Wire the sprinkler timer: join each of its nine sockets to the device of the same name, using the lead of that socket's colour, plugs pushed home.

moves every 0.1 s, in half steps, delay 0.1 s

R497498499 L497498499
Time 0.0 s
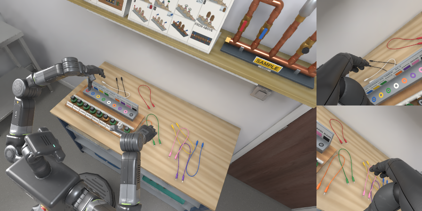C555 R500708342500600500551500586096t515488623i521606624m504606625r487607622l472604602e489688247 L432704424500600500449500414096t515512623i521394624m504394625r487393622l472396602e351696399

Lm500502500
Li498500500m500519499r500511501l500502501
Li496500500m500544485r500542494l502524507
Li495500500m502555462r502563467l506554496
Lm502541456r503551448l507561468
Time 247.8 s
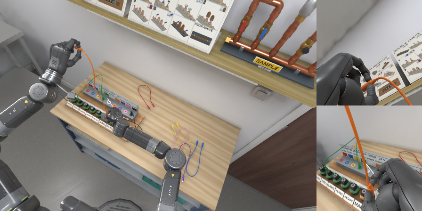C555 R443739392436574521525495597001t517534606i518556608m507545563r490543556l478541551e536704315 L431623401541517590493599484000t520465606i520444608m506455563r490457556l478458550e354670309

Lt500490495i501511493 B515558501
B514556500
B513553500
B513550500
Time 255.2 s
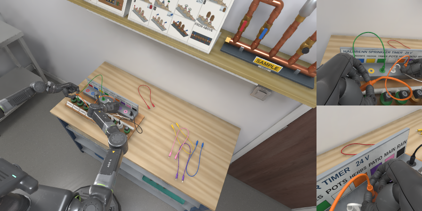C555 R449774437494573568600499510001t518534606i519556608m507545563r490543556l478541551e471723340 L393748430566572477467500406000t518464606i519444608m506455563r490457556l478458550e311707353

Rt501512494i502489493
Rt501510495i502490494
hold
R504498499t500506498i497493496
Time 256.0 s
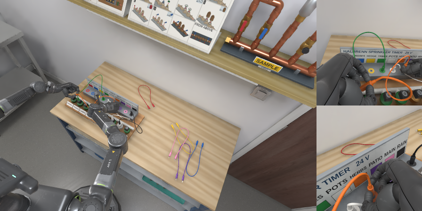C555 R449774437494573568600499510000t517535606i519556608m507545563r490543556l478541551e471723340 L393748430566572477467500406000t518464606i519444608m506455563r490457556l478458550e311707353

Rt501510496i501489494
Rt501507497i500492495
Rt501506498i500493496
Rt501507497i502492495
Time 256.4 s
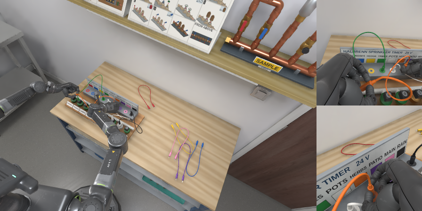C555 R449774437494573568600499510000t517535605i519555608m507545563r490543556l478541551e471723340 L393748430566572477467500406000t518464606i519444608m506455563r490457556l478458550e311707353

Rt501509497i502490495
hold
Rt501506498i501493497
Rt501507498i501492496
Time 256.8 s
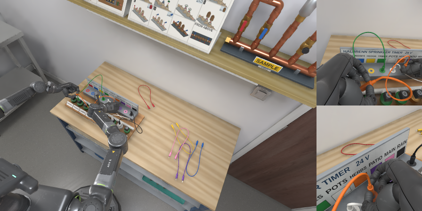C555 R449774437494573568600499510000t517535606i520555608m507545563r490543556l478541551e471723340 L393748430566572477467500406000t518464606i519444608m506455563r490457556l478458550e311707353

Rt501509497i501491495
Rt501510496i501489494
Rt501511495i501488493
hold
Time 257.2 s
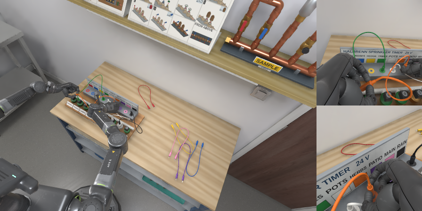C555 R449774437494573568600499510000t517535606i521555609m507545563r490543556l478541551e471723340 L393748430566572477467500406000t518464606i519444608m506455563r490457556l478458550e311707353

hold
Rt502512494i502487492
Rt502513494
hold
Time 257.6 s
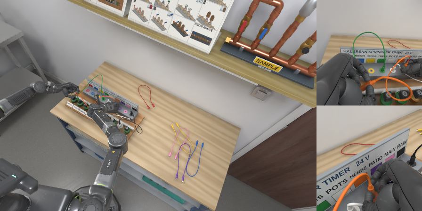C555 R449774437494573568600499510000t517535606i519555609m507545563r490543556l478541551e471723340 L393748430566572477467500406000t518464606i519444608m506455563r490457556l478458550e311707353

hold
R501504497
R501510496
R503514495500498500500
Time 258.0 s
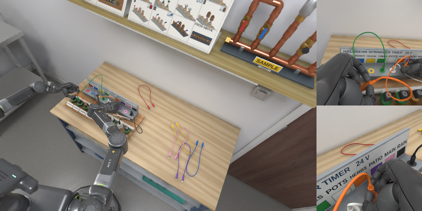C555 R449774437494573568600499510000t517535606i519555609m507545563r490543556l478541551e471723340 L393748430566572477467500406000t518464606i519444608m506455563r490457556l478458550e311707353

R503514495
R501512496
R501512496
hold
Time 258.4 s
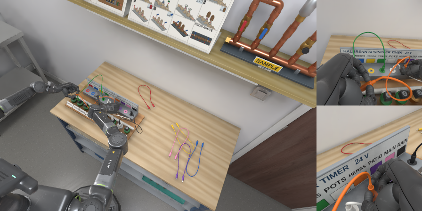C555 R449776437494573568599499510000t518535605i519555608m507545563r490543556l478541551e471724339 L393748430566572477467500406000t518464606i519444608m506455563r490457556l478458550e311707353

hold
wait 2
R501506496
R501500497t501510496i502491494m500499502r500500502l500500501
R501494497t500503499i501499498m500499506r500499504l501499503
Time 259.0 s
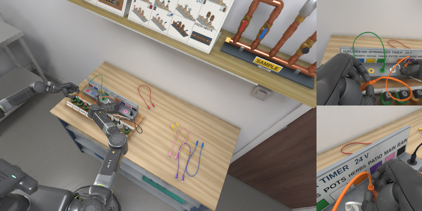C555 R449776437494573568599499510000t518535605i519555608m507545563r490543556l478541551e471724339 L393748430566572477467500406000t518464606i519444608m506455563r490457556l478458550e311707353

R501488496t500498500i500505499m500499510r500498508l501498507
R501480496500500500500t499497501i499506500r500499505l500498505
R501474496498500501500t500497501i499505499m500500506
R498476494r500500502l500500502
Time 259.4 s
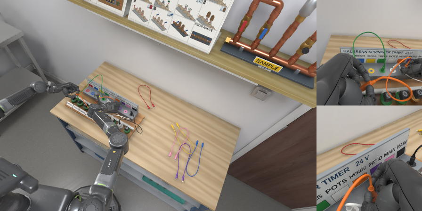C555 R449773437494574567599499510004t517533606i518560608m507544572r490541563l478539557e472723340 L393748431566572477467500406000t518464606i519444608m506455563r490457556l478458550e311707353

R498482494i500501500 Lt502490496i503511492
R501488496i500499500r500500502l501500502
Rt500501500r500500502
Ri500499500
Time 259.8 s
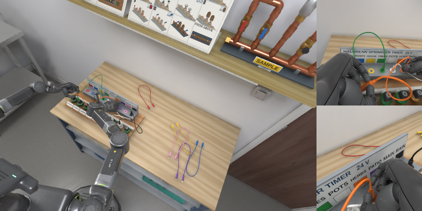C555 R449771436493574567599500510006t518532607i518562608m507544574r490541565l478539559e473721340 L393748431566572477467500406000t518465606i519444608m506455563r490457556l478458550e311707353

Rr500499501
hold
Rt500504500i501495500
R503498495499502503500
R504496492i500496500
Rt500500499i500498499
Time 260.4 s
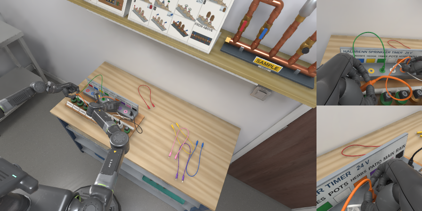C555 R449771436493574567599500510000t518535607i519558608m507544574r490540566l479539559e473721340 L393748430566572477467500406000t518465606i519444608m506455563r490457556l478458550e311707353

R501500497t501508495i502492495m500500498r500500498l500500498
R501506497t500501500i500499500m499500500r501500500l500500501
R499512498t501504498i501494498m500500499r500500499l500500499e492500501
R499518498t501509495i501489495m500500497r500500497l501501498
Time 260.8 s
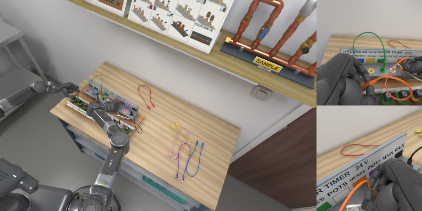C555 R449771436493574567600501510000t518537605i520556607m506544573r490540565l478539558e473721340 L393748430566572477467500406000t518465606i519444608m506455563r490457556l478458550e311707353

R500520500t501511494i502487493
R501528497t500510495i502489494m500500497r500500497l501501497
R503532497t499509496i501491496m500500497r500500497
R501536496t499507497i501492497m500500497l500500498
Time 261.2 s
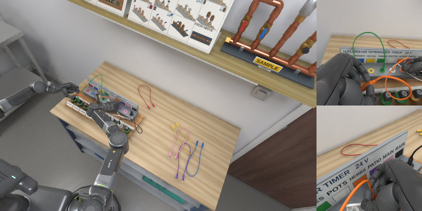C555 R449772436493574567600500509000t519537605i519555607m506544570r490540562l479540556e472722340 L393748430566572477467500406000t518465606i519444608m506455563r490457556l478458550e311707353

R500534494i501493497m500500497r500500497l500500498
Rm500500497l500500498
Rt499508497i502492497m500500497r500501497l500501498
Rt499510496i502491496m500500497l500501498
